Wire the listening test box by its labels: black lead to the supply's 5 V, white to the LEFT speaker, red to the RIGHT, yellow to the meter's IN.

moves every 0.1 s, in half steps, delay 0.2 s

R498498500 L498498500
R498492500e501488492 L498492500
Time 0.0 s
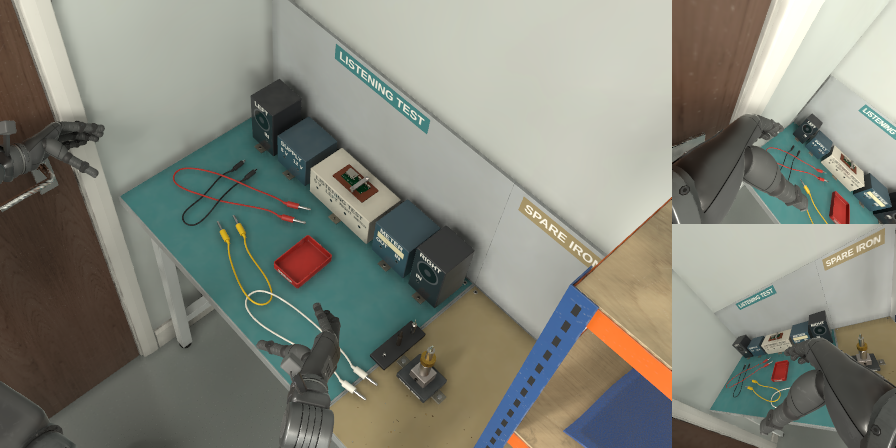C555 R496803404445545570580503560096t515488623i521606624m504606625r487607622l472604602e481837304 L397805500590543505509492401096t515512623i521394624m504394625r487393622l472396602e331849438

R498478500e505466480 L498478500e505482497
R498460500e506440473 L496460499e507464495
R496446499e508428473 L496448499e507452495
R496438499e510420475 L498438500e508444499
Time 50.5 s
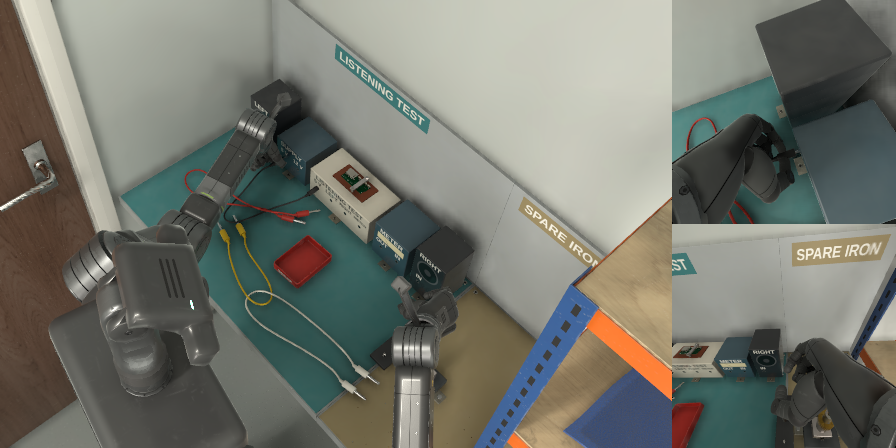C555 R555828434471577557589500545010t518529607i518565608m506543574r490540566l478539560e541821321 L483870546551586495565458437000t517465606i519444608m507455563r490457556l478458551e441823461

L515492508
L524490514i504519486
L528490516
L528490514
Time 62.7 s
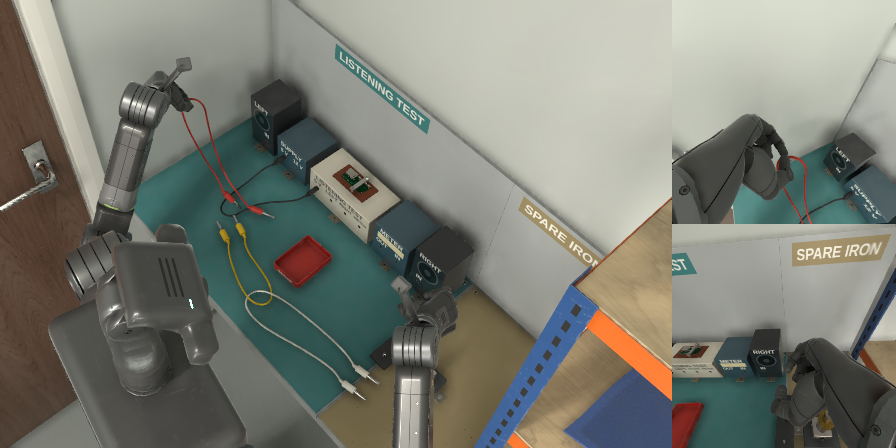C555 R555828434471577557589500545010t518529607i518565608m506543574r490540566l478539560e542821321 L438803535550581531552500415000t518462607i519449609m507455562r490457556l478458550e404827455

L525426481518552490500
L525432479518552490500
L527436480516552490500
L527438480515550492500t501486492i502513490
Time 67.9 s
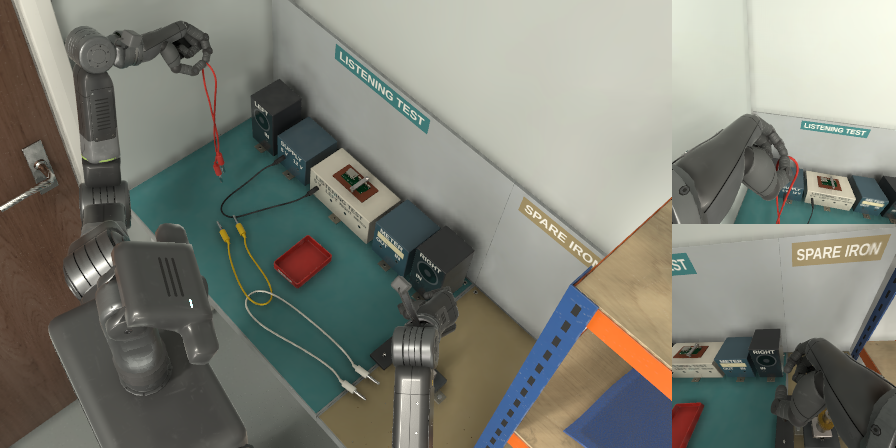C555 R555828434471577557589500545010t518529607i518565608m506543574r490540566l478539560e542821321 L453767524574567491464527411000t518462607i519449609m507455563r490456556l478458551e405811471

hold
hold
hold
hold
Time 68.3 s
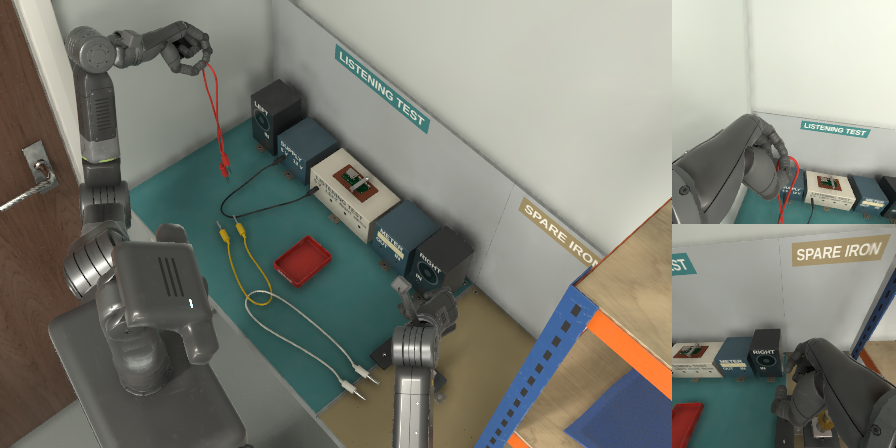C555 R555828434471577557589500545010t518529607i518565608m506543574r490540566l478539560e542821321 L453767524574567491464527411000t518462607i519449609m507455563r490456556l478458551e405811471

hold
hold
hold
hold
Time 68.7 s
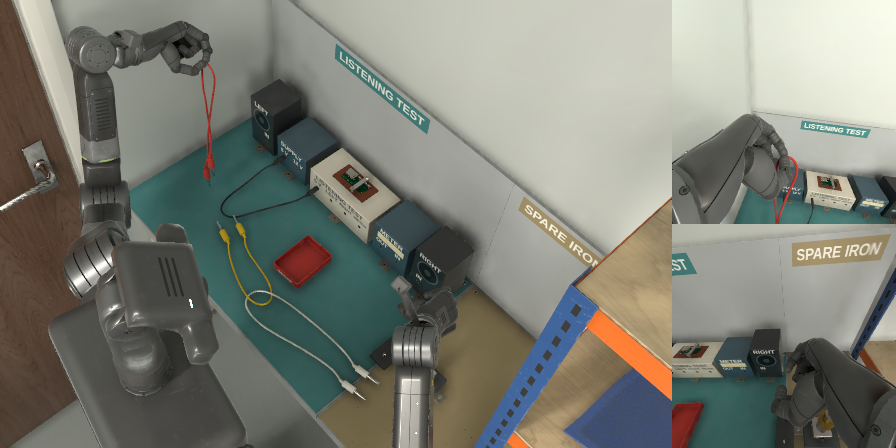C555 R555828434471577557589500545010t518529607i518565608m506543574r490540566l478539560e542821321 L453767524574567491464527411000t518462607i519449609m507455563r490456556l478458551e405811471

hold
hold
hold
hold
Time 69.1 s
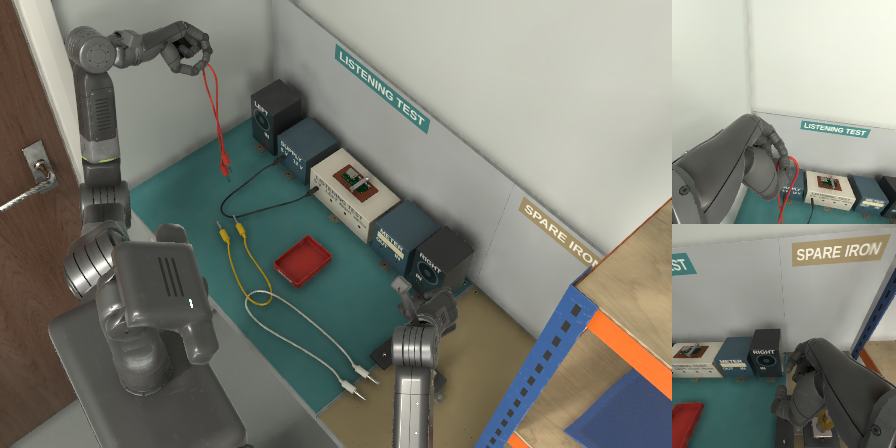C555 R555828434471577557589500545010t518529607i518565608m506543574r490540566l478539560e542821321 L453767524574567491464527411000t518462607i519449609m507455563r490456556l478458551e405811471

hold
hold
hold
hold
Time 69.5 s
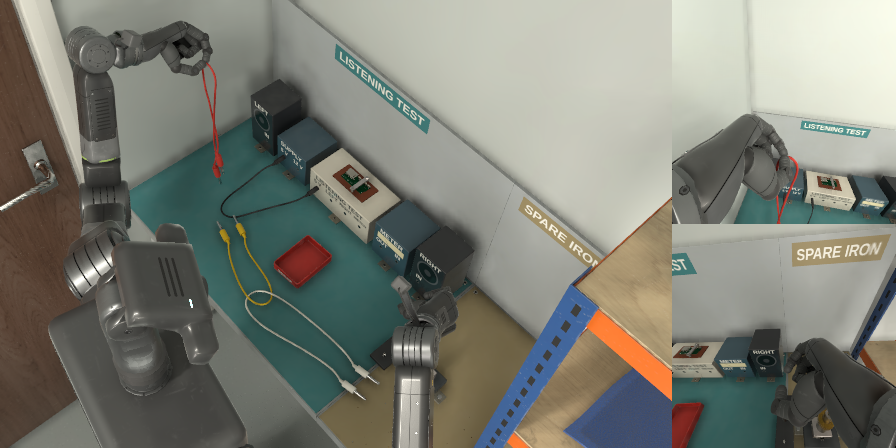C555 R555828434471577557589500545010t518529607i518565608m506543574r490540566l478539560e542821321 L453767524574567491464527411000t518462607i519449609m507455563r490456556l478458551e405811471

hold
hold
hold
hold
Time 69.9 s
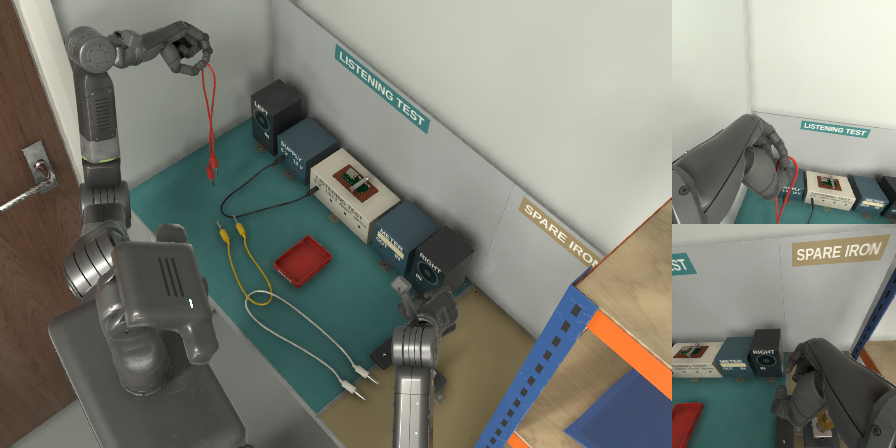C555 R555828434471577557589500545010t518529607i518565608m506543574r490540566l478539560e542821321 L453767524574567491464527411000t518462607i519449609m507455563r490456556l478458551e405811471

hold
hold
hold
hold
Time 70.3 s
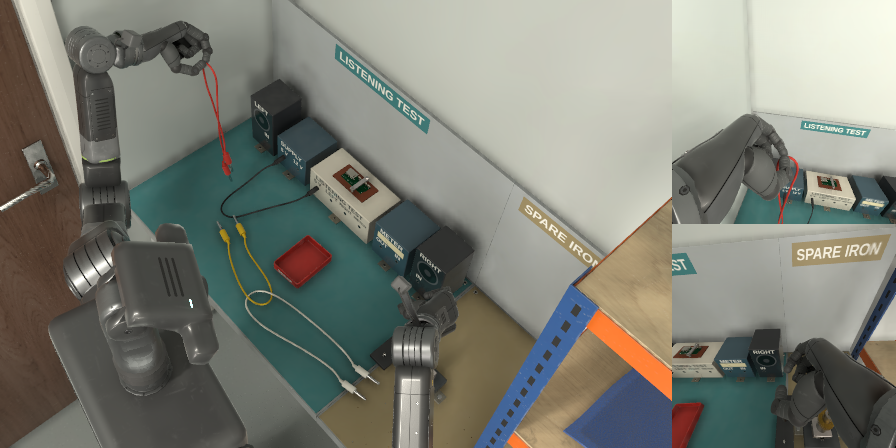C555 R555828434471577557589500545010t518529607i518565608m506543574r490540566l478539560e542821321 L453767524574567491464527411000t518462607i519449609m507455563r490456556l478458551e405811471

hold
hold
hold
hold
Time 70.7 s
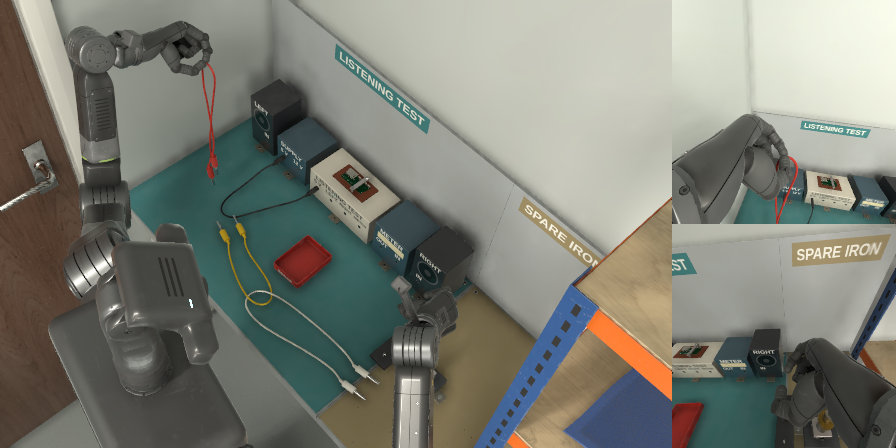C555 R555828434471577557589500545010t518529607i518565608m506543574r490540566l478539560e542821321 L453767524574567491464527411000t518462607i519449609m507455563r490456556l478458551e405811471

hold
hold
hold
hold
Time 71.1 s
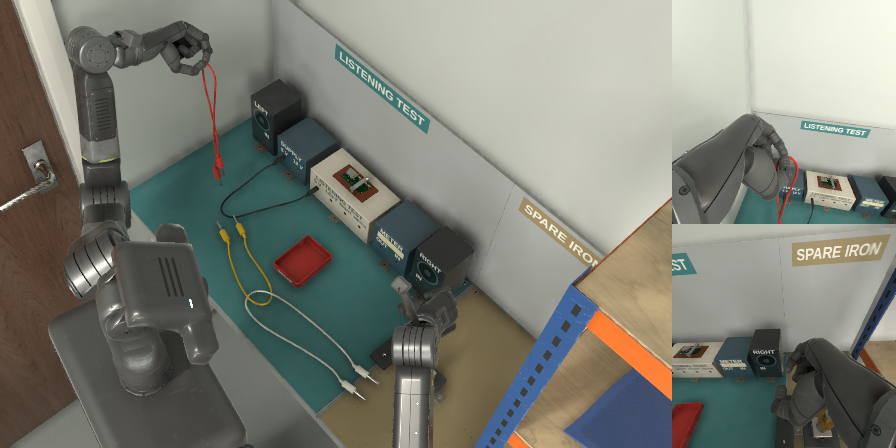C555 R555828434471577557589500545010t518529607i518565608m506543574r490540566l478539560e542821321 L453767524574567491464527411000t518462607i519449609m507455563r490456556l478458551e405811471

hold
hold
hold
hold
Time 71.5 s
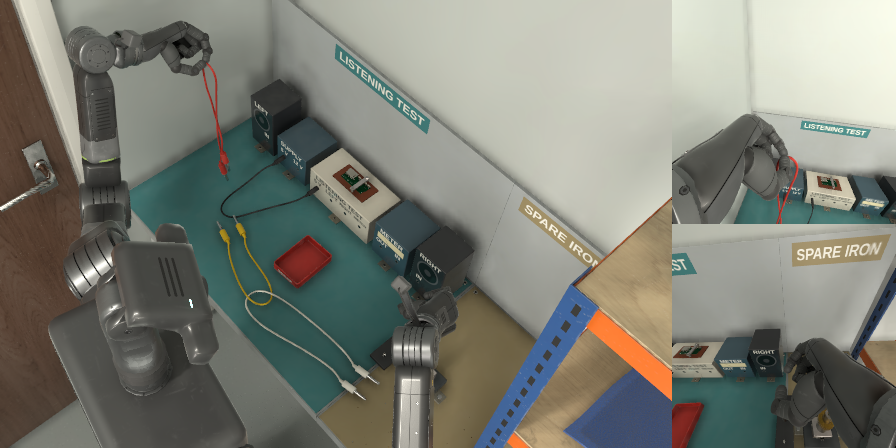C555 R555828434471577557589500545010t518529607i518565608m506543574r490540566l478539560e542821321 L453767524574567491464527411000t518462607i519449609m507455563r490456556l478458551e405811471

hold
hold
hold
hold
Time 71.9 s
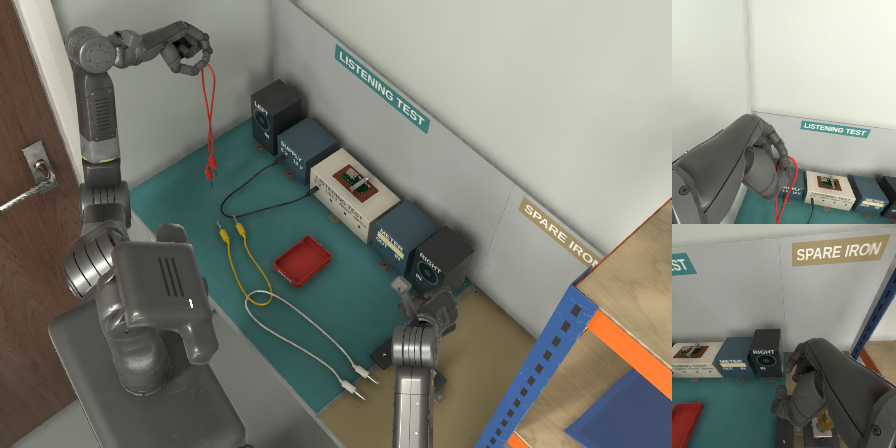C555 R555828434471577557589500545010t518529607i518565608m506543574r490540566l478539560e542821321 L453767524574567491464527411000t518462607i519449609m507455563r490456556l478458551e405811471

hold
hold
hold
hold
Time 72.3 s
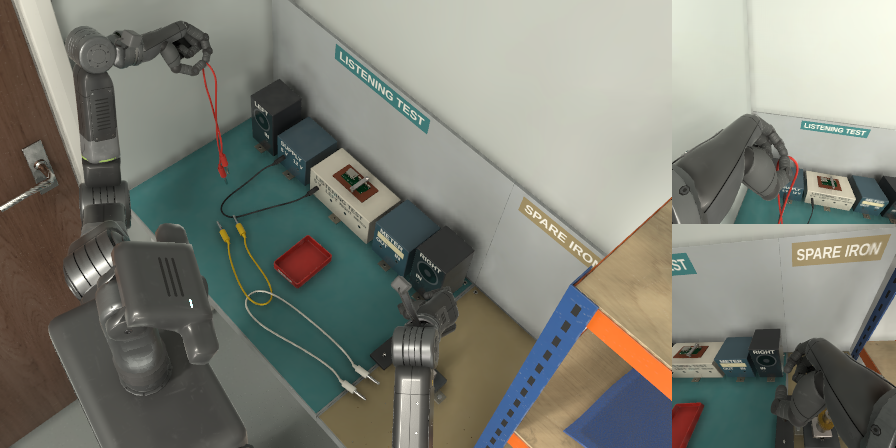C555 R555828434471577557589500545010t518529607i518565608m506543574r490540566l478539560e542821321 L453767524574567491464527411000t518462607i519449609m507455563r490456556l478458551e405811471

hold
hold
hold
hold
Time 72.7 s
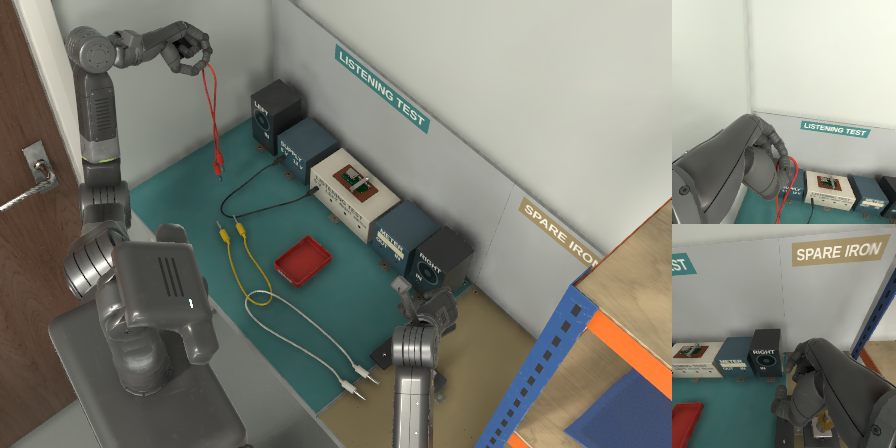C555 R555828434471577557589500545010t518529607i518565608m506543574r490540566l478539560e542821321 L453767524574567491464527411000t518462607i519449609m507455563r490456556l478458551e405811471

hold
hold
hold
L503498494506508499500
